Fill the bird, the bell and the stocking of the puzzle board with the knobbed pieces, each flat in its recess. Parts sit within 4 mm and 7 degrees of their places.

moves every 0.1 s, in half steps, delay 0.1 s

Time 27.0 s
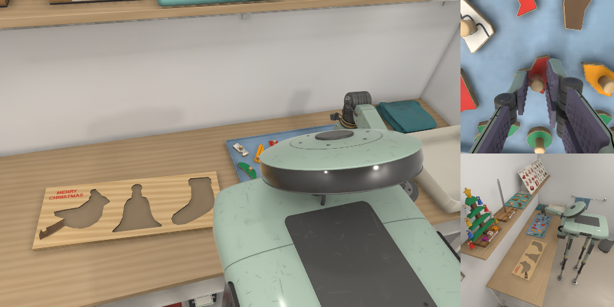C546 R617736488500600500589500546018e625688399

R500502500500500500493
hold
hold
R500490500500500500497
R500472500500500500497
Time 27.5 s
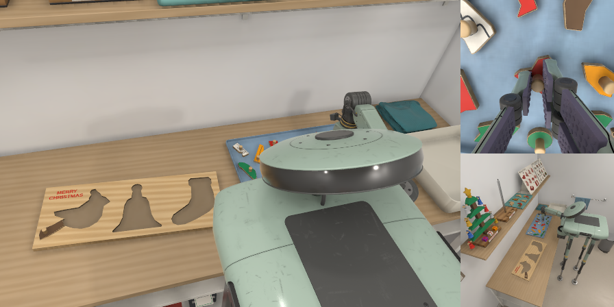C546 R617736488500600500589500546011e625688399

R497460500500500500497
R492460497500500500497
R479468494500498500497
R461478489500496500497
R434484483500494500497e496470490
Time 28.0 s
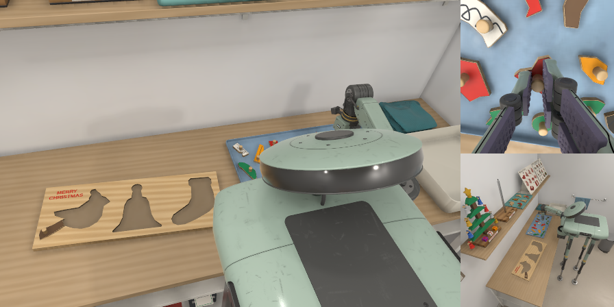C546 R613727487500600500588500547011e624683399

R409492476500494500497e497468487
R393496472500492500497e496478495
R380496467498490501497
R376496465498490501497
R377496467498490501497
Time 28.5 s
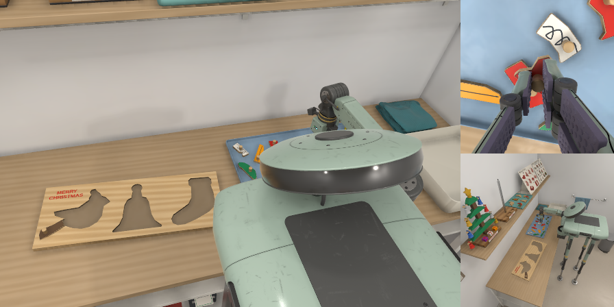C546 R586725480501600500585499553011e622677399

R372496466500490503497
R372496466500490503497
R375498467498490501497
R375498467498490501497e470494556
R373498468500490503497e462500566
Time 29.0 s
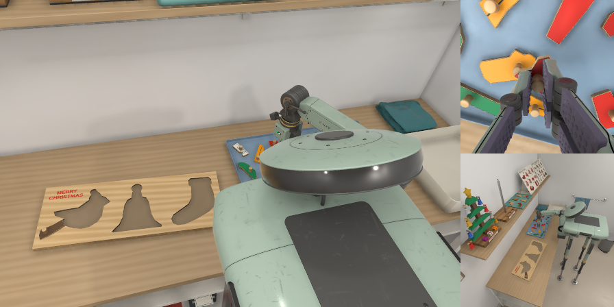C546 R552725471501600500579499561011e616673410

R374498469501490502497e453494568
R372498466500490500504
R372498466498490501500
R375498467500490503500
R373500465500490503500e416492574
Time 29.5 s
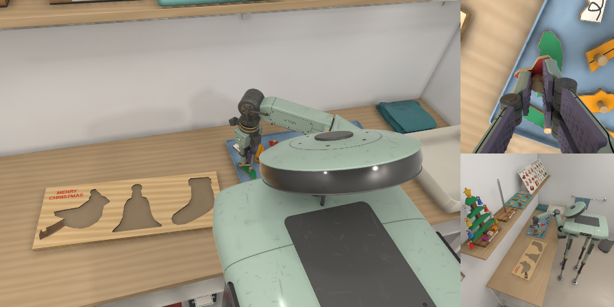C546 R518724462501600500573500568011e599668429

R375500467500490500500e410500574
R377500470500490500500e399500567
R376500468500490503500e391518567
R375502467500490503500e387520560
R372504466500490503500e380506545
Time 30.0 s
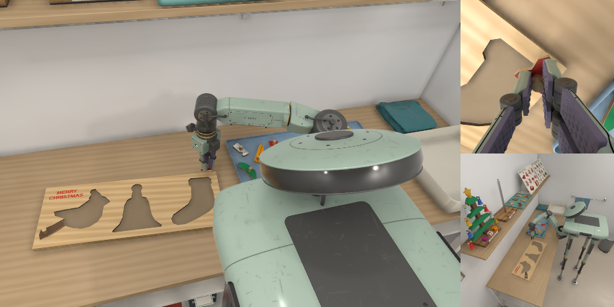C546 R484724453500600500566500575011e570670448

R375502467501490502500e378494531
R375502467501490502500
R376502468501490502500
R376502468501490502500
R372504466500490503500
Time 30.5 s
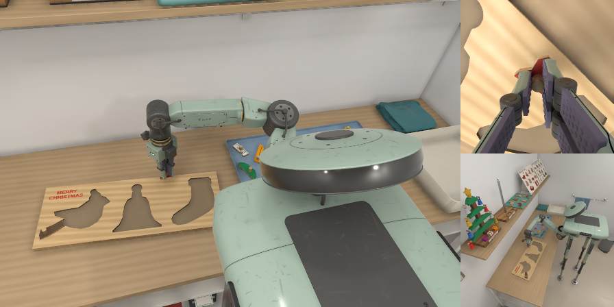C546 R450725443501600500559500581011e535669452

R374504469500490503500
R373504471501490502500
R376504471501490502500
R384506471501492502500
R401506475503492503500
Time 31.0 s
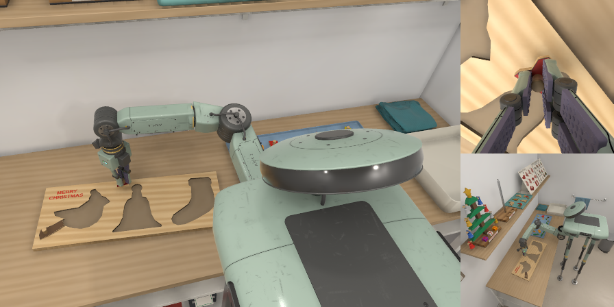C546 R416726434501600499551500586011e501672444

R420508482503494503500
R444508488500496503500
R466508495
R483506502
hold
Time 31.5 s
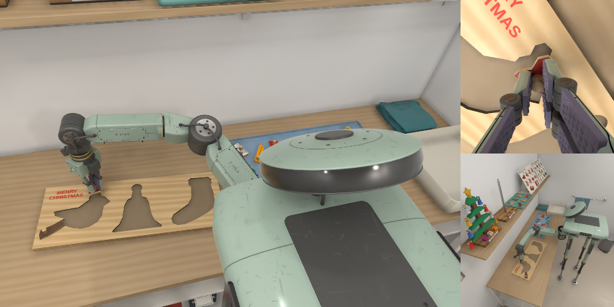C546 R399728430500600500548500588011e488675437

hold
hold
R500500500500498500500
hold
R500506500
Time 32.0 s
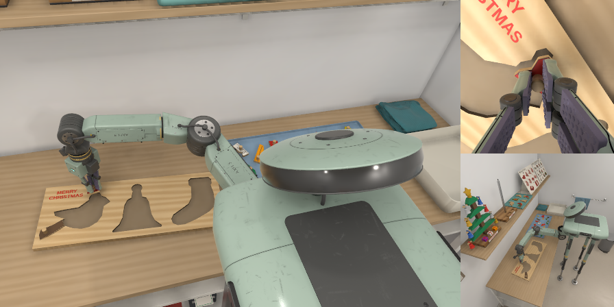C546 R399728430500600500547500588011e488675437

R500510500500498500500
R500512500500496500500
R500512500500496500500
R500512500
R500510500500498500500
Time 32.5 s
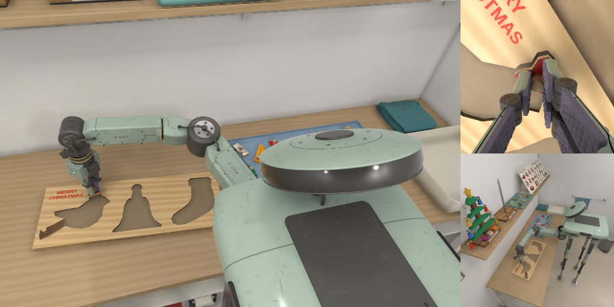C546 R399731430500600500545500589011e488676438

R500510500
R500512500
R500512500
R500510500
R500506503
